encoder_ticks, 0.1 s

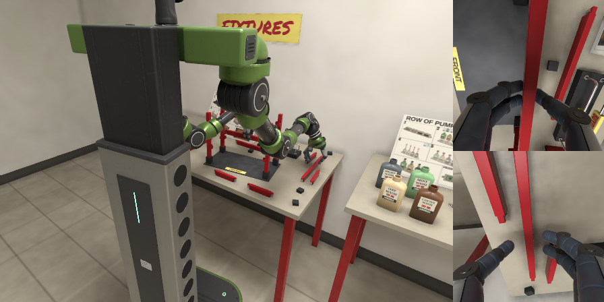R joints 9 40 58 -39 -87 -87, 723 -389 806, 20 -1 -98, 16 99 3, 40, tips 0 -30 146, 12 28 146, -12 28 147. L joints -24 35 77 -15 -71 -161, 699 -17 878, 7 1 -100, 100 -7 7, 10, tips 0 13 145, 12 -14 146, -12 -14 146. Torso joints 542. Base. Camera -633 -518 1477, 81 39 -44, 44 -90 1
2151,2501,2709,1609,1053,1056,40,0,-30,146,12,28,146,-12,28,147,1777,2451,2929,1878,1239,216,10,0,13,145,12,-14,146,-12,-14,146,542,0,0,2048

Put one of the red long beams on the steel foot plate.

2151,2501,2709,1609,1053,1056,40,0,-29,146,12,28,146,-12,28,147,1773,2447,2937,1885,1237,206,0,0,-11,133,12,11,133,-12,10,133,542,0,0,2048
